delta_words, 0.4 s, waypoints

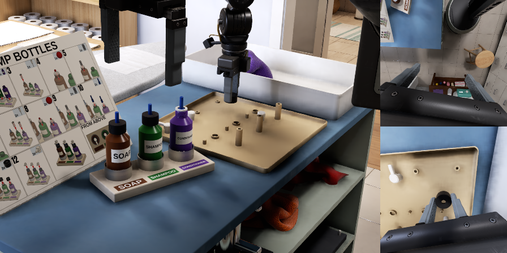R 129 596 1573, 0 100 0, 43 0 90, 35. L -57 245 752, 0 100 0, 71 0 -71, 110. Base. Camera 650, 1 40 91, 100 -3 0

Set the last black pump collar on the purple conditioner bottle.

R left 32 up 63 near 77 ccw 40 close 35 L near 1 B500500500
